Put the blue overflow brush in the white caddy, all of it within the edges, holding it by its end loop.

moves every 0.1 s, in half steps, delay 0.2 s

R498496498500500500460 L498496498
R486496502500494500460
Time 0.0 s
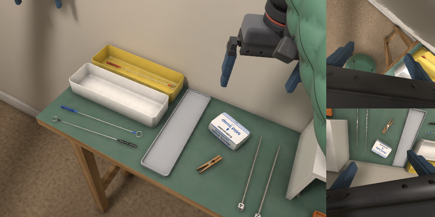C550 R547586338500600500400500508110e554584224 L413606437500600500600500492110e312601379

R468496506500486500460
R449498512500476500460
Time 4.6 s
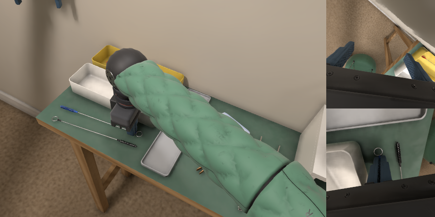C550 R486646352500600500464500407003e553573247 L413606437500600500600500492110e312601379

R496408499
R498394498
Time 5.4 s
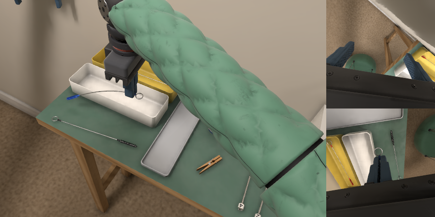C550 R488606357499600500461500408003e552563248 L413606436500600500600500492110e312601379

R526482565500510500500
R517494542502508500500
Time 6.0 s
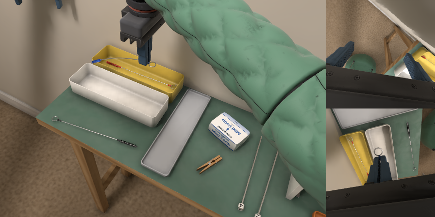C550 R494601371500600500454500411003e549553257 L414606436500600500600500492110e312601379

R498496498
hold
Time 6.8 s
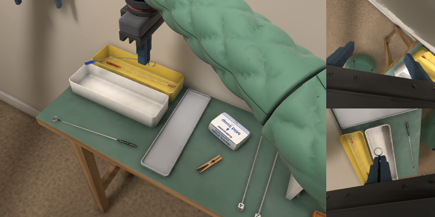C550 R494601370500600500454500411003e549553257 L413606436500600500600500492110e312601379

hold
hold
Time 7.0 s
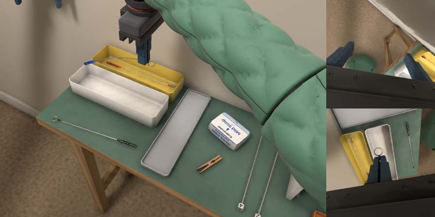C550 R494601371500600500454500411003e549553257 L413606437500600500600500492110e312601379

hold
hold
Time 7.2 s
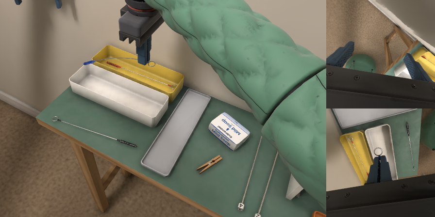C550 R494601371500600500454500411003e549553257 L413606437500600500600500492110e312601379

R502534498
R504574500e503526512
R506598497e504532514
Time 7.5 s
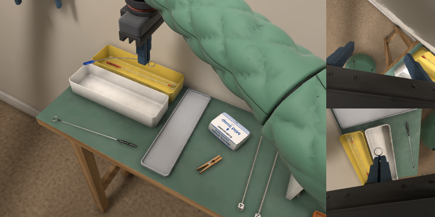C550 R494601371500600500454500411003e549554257 L413606436500600500600500492110e312601379

R505608495e503528512
R503608494e503524510
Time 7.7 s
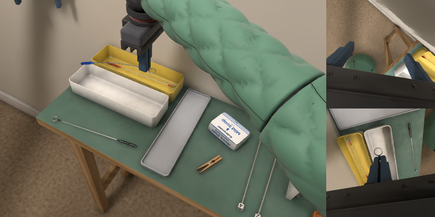C550 R494612371500600500454500411003e550558257 L413606436500600500600500492110e312601379

R503606494500500500500e502524516
R503590494e500520518
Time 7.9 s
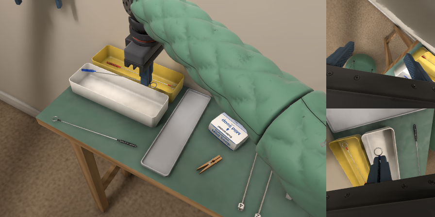C550 R495624370500600500454500411003e551561257 L414606437500600500600500492110e312601379

R503576494
R501546496
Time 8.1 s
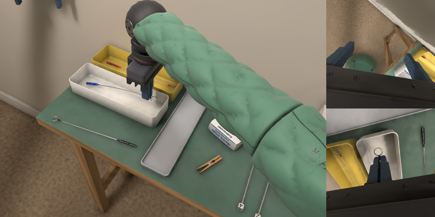C550 R496636370500600499454499411003e551564257 L413606437500600500600500492110e312601379

R498518498
R498504498
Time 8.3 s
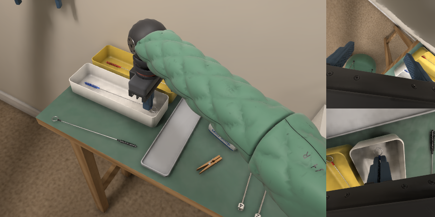C550 R496644369500600499454499411003e551565258 L413606437500600500600500492110e312601379

hold
hold
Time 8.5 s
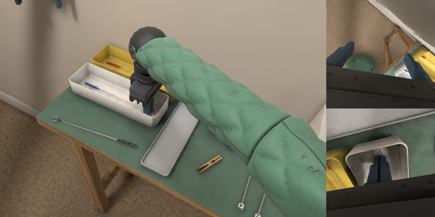C550 R496645369500600500454500411003e551565258 L413606436500600500600500492110e312601379

R498496498500500500536
hold
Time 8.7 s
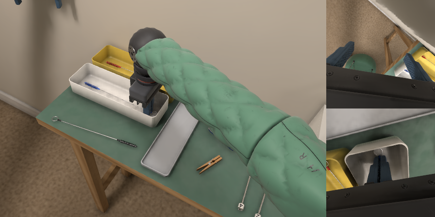C550 R496645369500600500454500411003e551565258 L413606436500600500600500492110e312601379

hold
hold
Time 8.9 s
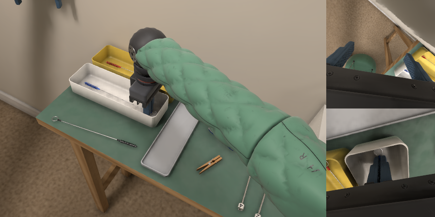C550 R496645369500600500454500411017e551565258 L413606436500600500600500492110e312601379

R498492498
R498470498
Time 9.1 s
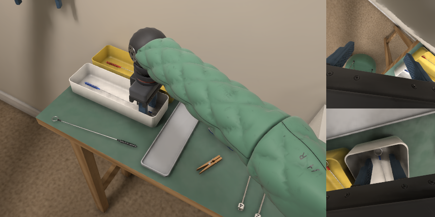C550 R496645369500600500454500411039e551565258 L413606437500600500600500492110e312601379

R498442498
R494414501
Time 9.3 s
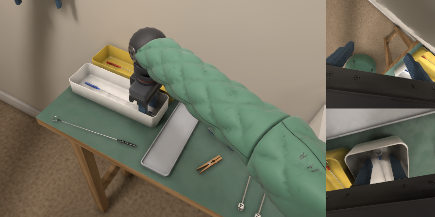C550 R496645369500600500454500411039e551564258 L413606437500600500600500492110e312601379

R488398501e493474511
R485392506e490468519
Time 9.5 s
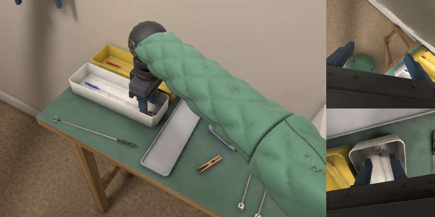C550 R496637369500600500454500411039e551563257 L413606437500600500600500492110e312601379

R481400508e489462524
R477412509e486460530
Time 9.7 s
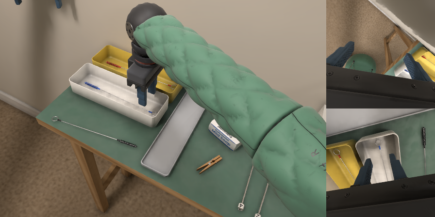C550 R495626370500600500454500411039e550560257 L413606436500600500600500492110e312601379

R479436507e487468528
R487462506
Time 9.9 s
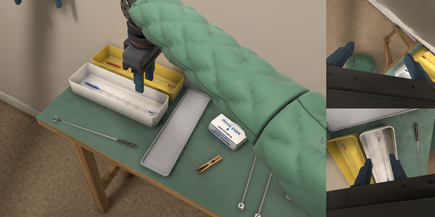C550 R493615371500600500454500411039e549556259 L413606437500600500600500492110e312601379

R496488500
hold
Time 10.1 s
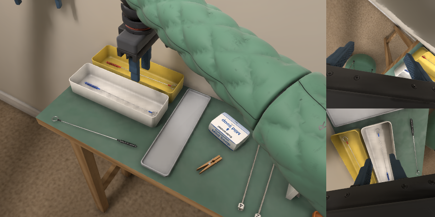C550 R491609372500600500454500411039e549554260 L413606437500600500600500492110e312601379

hold
hold
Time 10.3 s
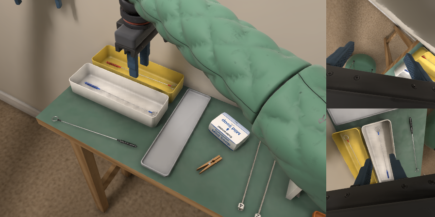C550 R491609372500600500454500411039e549554260 L414606436500600500600500492110e312601379

hold
hold
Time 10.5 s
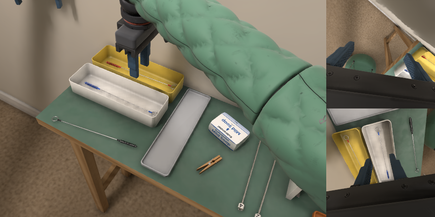C550 R491609372500600500454500411039e549554260 L414606436500600500600500492110e312601379

hold
hold
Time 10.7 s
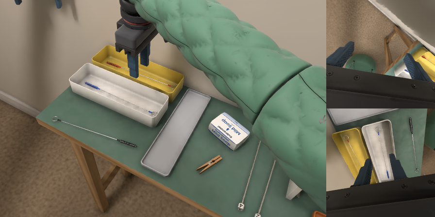C550 R491609373500600500454500411039e549554260 L413606437500600500600500492110e312601379

hold
hold
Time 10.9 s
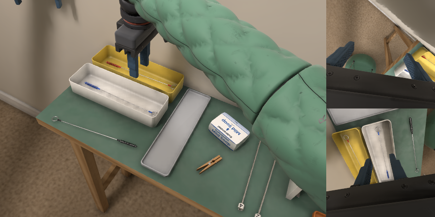C550 R491609373500600500454500411039e549554260 L413606437500600500600500492110e312601379

hold
hold
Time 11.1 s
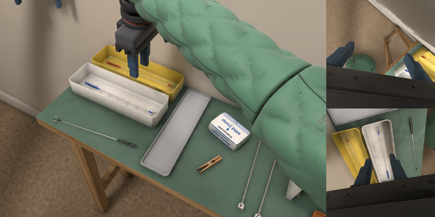C550 R491609373500600500454500411039e549554260 L413606437500600500600500492110e312601379

done
